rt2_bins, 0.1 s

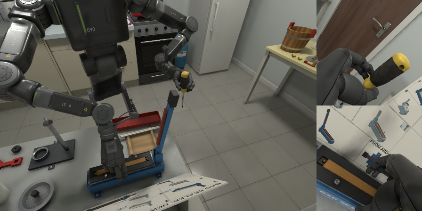R 551 -149 78, 0 0 -100, 97 -25 0, 68, tips 15 5 124, 24 88 125, 6 88 125, -9 40 66, -22 39 60. L 444 218 237, 81 -55 -20, -56 -83 0, 20, tips 14 -29 124, 24 -64 125, 6 -65 125, -10 -43 56, -22 -42 51. Base. Camera 877 -176 659, -63 38 -68, 52 85 -1

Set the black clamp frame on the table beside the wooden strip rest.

0 128 128 128 128 128 128 90 128 132 128 128 124 128 128 124 128 128 128 128 128 128 128 128 128 128 128 128 128 240 128 128 128 128 128 128 128 128 128 128 128 128 128 128 128 128 128 128
